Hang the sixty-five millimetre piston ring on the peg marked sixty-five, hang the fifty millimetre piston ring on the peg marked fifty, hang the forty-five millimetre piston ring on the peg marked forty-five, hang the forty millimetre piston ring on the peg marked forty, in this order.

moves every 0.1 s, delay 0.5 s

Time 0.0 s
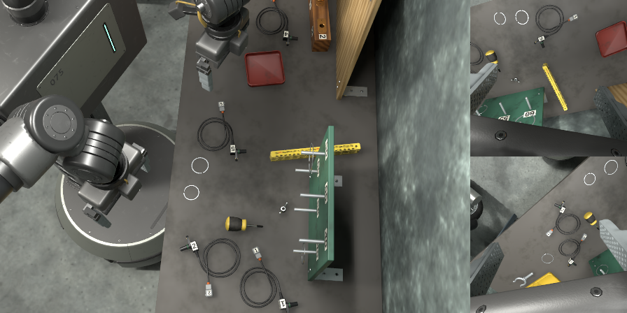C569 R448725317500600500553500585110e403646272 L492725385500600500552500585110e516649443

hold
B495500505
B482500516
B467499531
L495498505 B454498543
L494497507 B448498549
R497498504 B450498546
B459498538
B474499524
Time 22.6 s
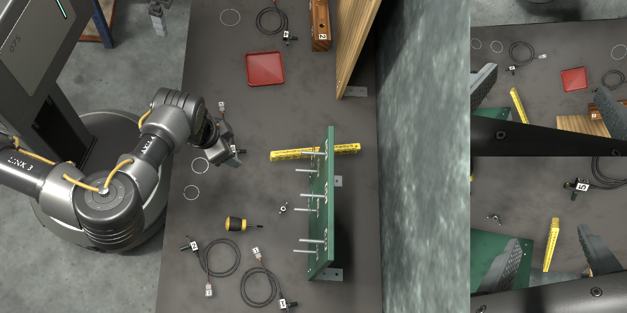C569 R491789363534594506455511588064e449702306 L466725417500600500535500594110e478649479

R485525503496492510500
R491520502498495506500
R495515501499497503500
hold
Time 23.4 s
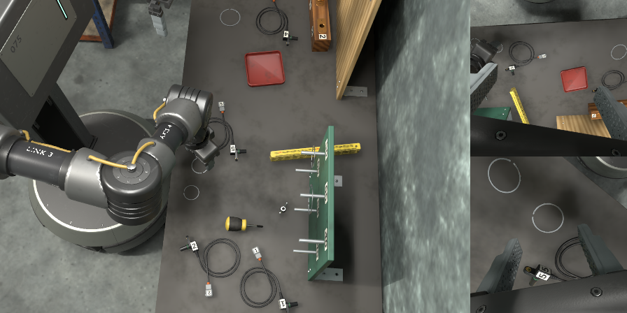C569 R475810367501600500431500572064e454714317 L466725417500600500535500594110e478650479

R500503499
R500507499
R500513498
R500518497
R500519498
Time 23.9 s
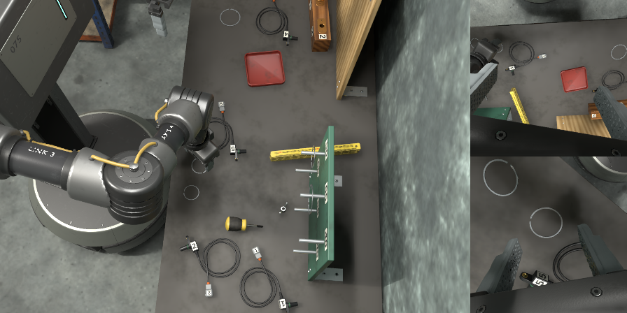C569 R474812367500600500430500571064e454714318 L466726417500600500535500594110e478650479

R500517499
R500512500
R500508500
hold
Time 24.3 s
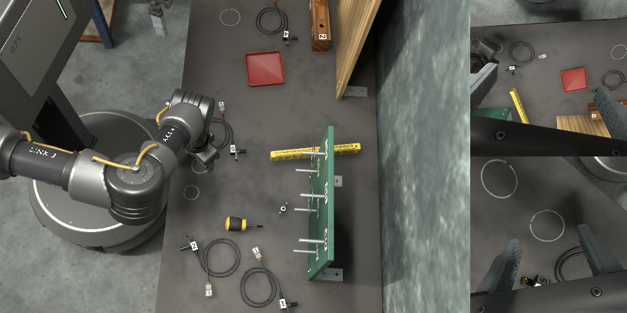C569 R474815367500600500430500572064e454716318 L466725417500600500535500594110e478650479

hold
R499501500500500500475
hold
hold
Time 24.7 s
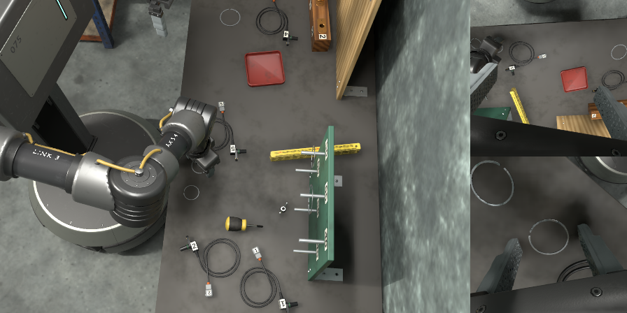C569 R474822366500600500430500572064e453722318 L466725417500600500535500594110e478650479

hold
hold
hold
R500496499500500500508
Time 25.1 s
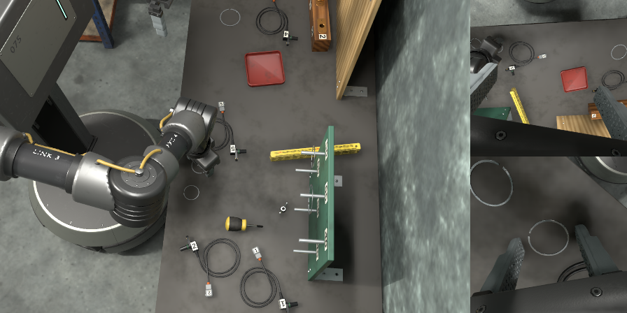C569 R474822366500600500430500571052e453722318 L466726417500600500535500594110e478650479

R500490499500501499500e500490498
R502480497501502497500e498482491
R504474494502502494500
R508473489503504490500
R510475485504506487500
R514477481505507485500
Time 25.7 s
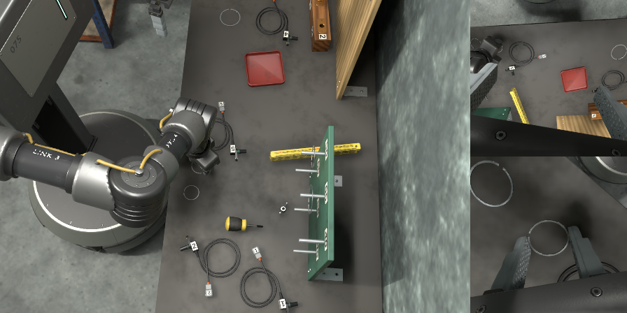C569 R474822366500600500430500571044e453722318 L466726417500600500535500594110e478650479

R517478477505508483500
R520481474505508483500
R522483471506508483500
R523486468506508483500e475501461
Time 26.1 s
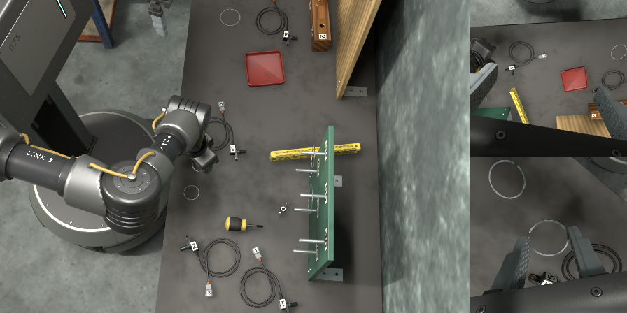C569 R476811363511599503434505575044e451713309 L466726417500600500535500594110e478649479

R525487466506508482500
R526488464505508482500
R527489464505509483500
R527491462505509483500
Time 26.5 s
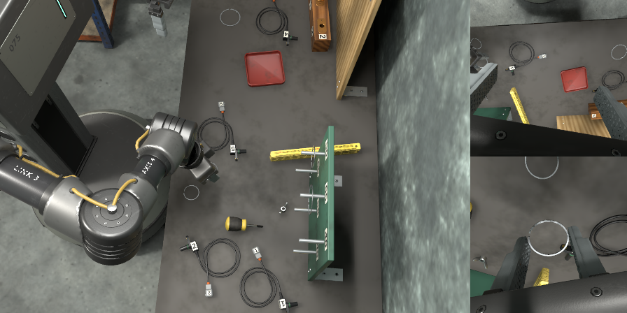C569 R484803353533594507445514582044e443711294 L466725417500600500535500594110e478649479

R528492463505509483500e469520471
R527493463505509482500e470520476
R527493464505509482500e472521479
R526493465505509482500e476523485
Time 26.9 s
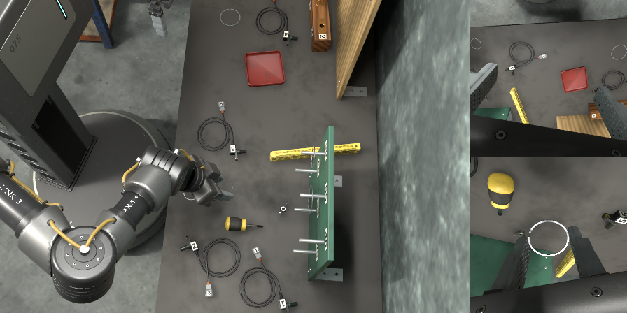C569 R494798340556583508458519589044e431715279 L466725417500600500535500594110e478649479

R525492468505509483500
R524492471505509483500
R522492474505508483500
R519492478504507484500
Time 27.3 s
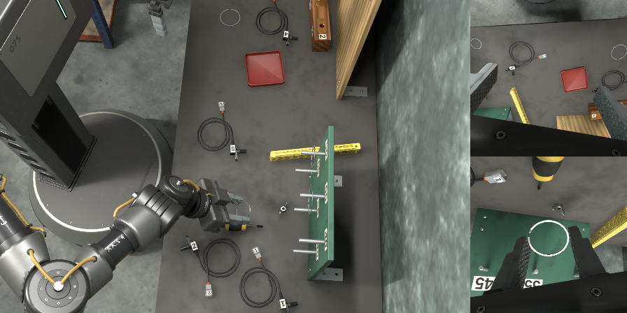C569 R504795325574567505475521595044e419722270 L466725417500600500535500594110e478649479

R516491482503506487500
R513492489502505492500e503507504
R510493494501503495500e505501504
R506495498
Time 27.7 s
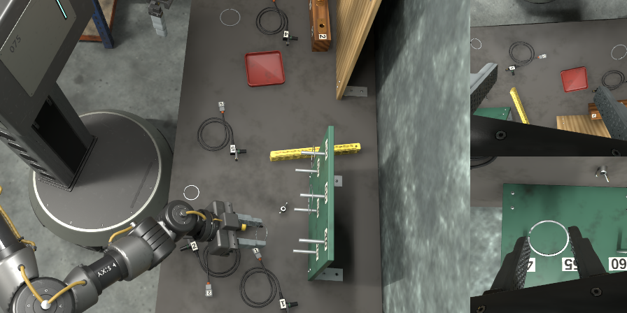C569 R514792312588548498492518598044e413731267 L466725417500600500535500594110e478649479

hold
hold
hold
R505500500
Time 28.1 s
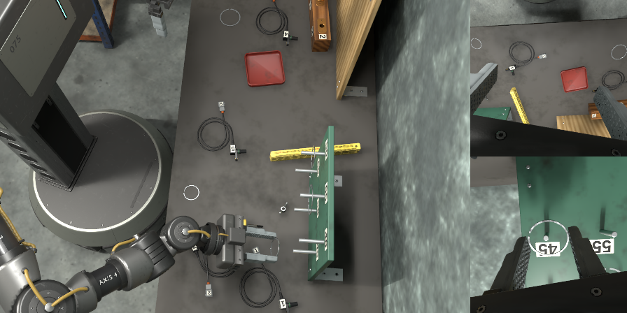C569 R520789305594535493502515599044e413735268 L466725417500600500535500594110e478649479

R512500499
R521501499
R527501498
R527503499
R521506498
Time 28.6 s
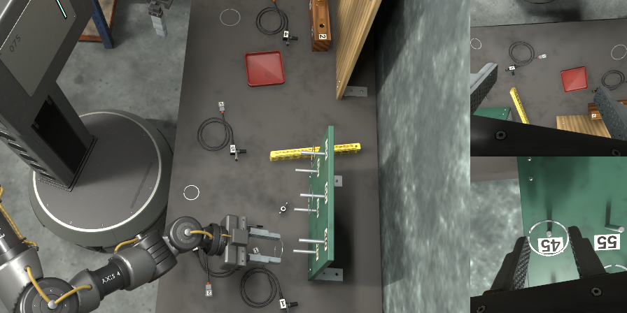C569 R521788304594533492503515599044e414735269 L466725417500600500535500594110e478649479

R512509499e510503509
R505510500
hold
R500502500
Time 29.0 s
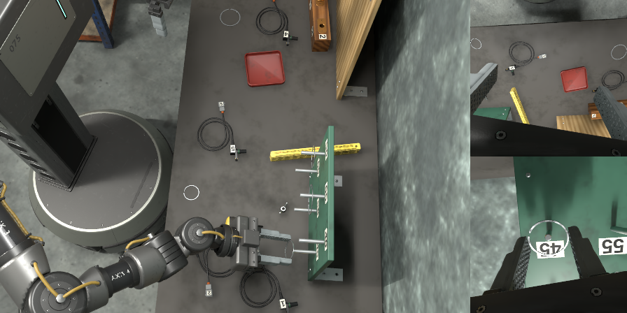C569 R529788304594533493503515599044e418736272 L466725417500600500535500594110e478649479

hold
hold
hold
R500500500500500500518
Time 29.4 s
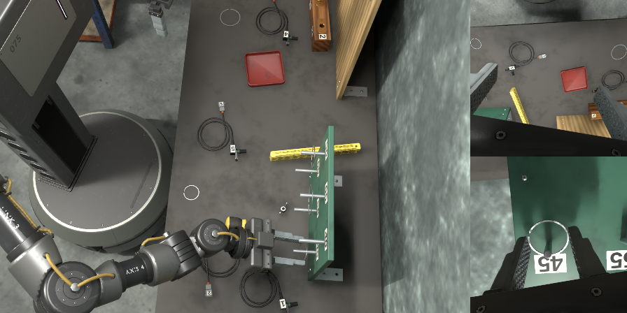C569 R535792303594533492503515599044e422738276 L466726417500600500535500594110e478649479

hold
hold
hold
hold
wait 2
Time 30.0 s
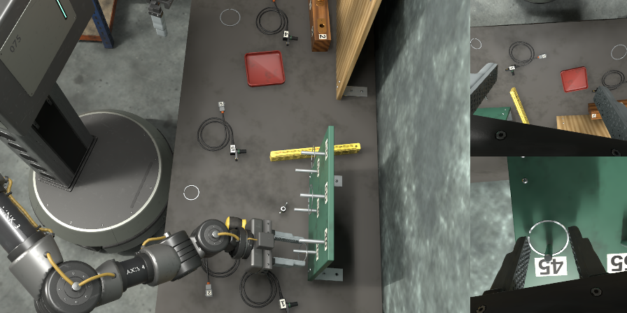C569 R535792303594533492503515599045e422738276 L466725417500600500535500594110e478649479

hold
hold
hold
hold
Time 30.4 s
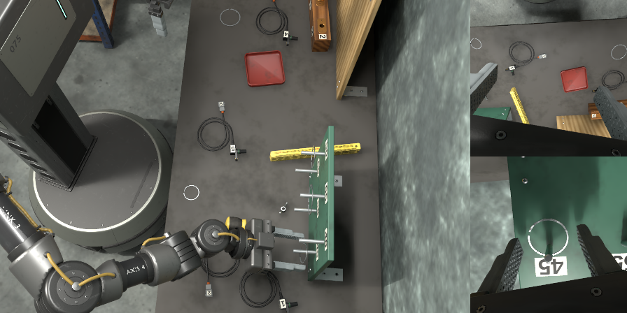C569 R535792303594533492503515599062e422738276 L466726417500600500535500594110e478649479

hold
hold
hold
R495500501
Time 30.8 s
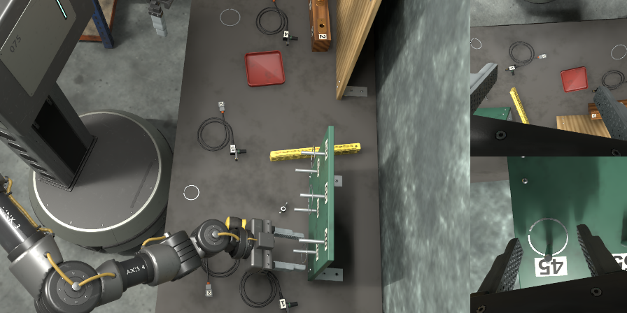C569 R535792303594533492503515599062e422738276 L466725417500600500535500594110e478649479

R490500502500500502500
R482502505500499505500
R475502508501498509497
R470504513501498514500e491482488
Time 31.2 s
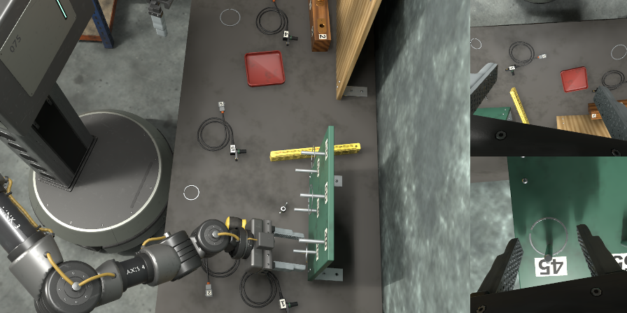C569 R535792303594533492503515599062e422738276 L466725417500600500535500594110e478649479

R469503516501498517500e496478491
R467504520501497519500e500477494
R465506522501497519500e504479498
R463505525501497520500
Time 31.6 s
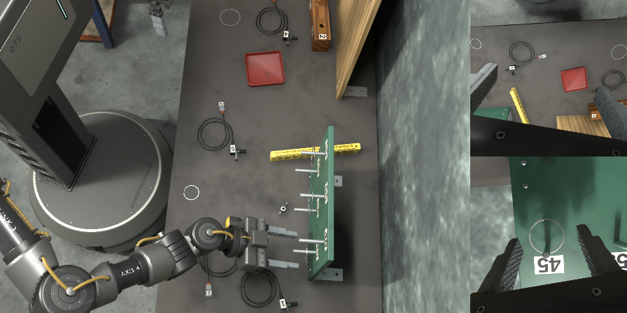C569 R528793305592539494501514599062e419736272 L466726417500600500535500594110e478649479

R461506527501497520500
R461506528500498520500
R461507530500498520500e523480516
R462507531500498520500
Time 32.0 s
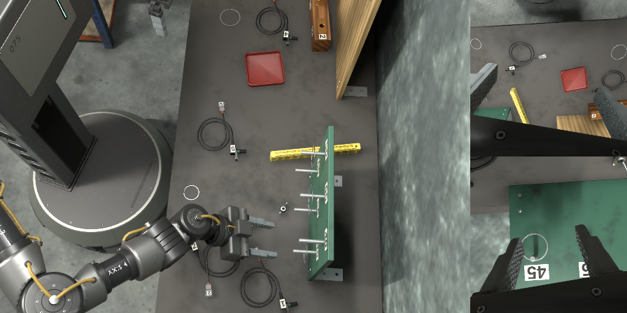C569 R517794311582557497495513599059e418730270 L466726417500600500535500594110e478649479

R461509530499498521500
R461510530499498521500
R463510529499498521500
R465511528499498520500e524493528
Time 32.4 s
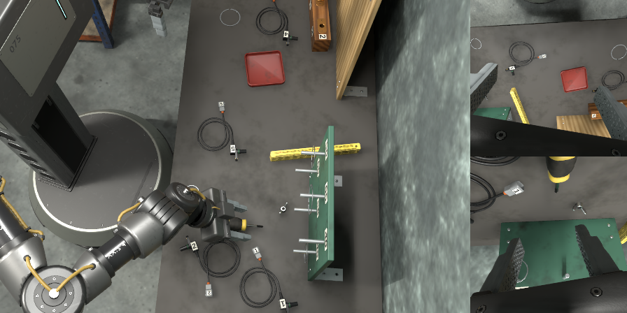C569 R500797324562579501487509599059e424721273 L466725417500600500535500594110e478649479

R467513526499498520500e523494530
R471514523498498520500
R475514520498498519500e520498529
R480515516499499516500e517497526
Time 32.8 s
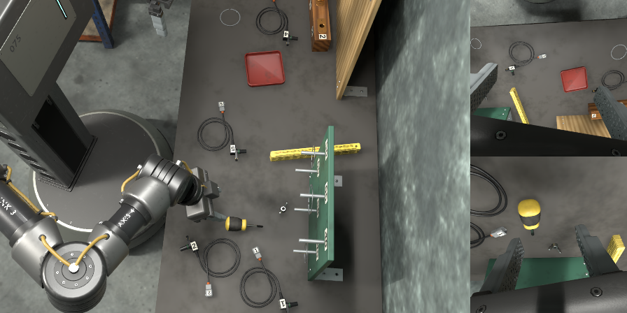C569 R485800336539592502482505598059e434717282 L466726417500600500535500594110e478649479

R486515511499499513500
R492514507499500508500
R495512503500500504500
R498507501
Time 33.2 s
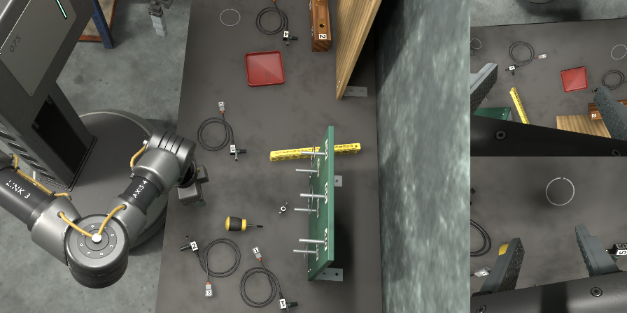C569 R473806345513599501479502598059e442715293 L466726417500600500535500594110e478649479

hold
hold
hold
R500503500
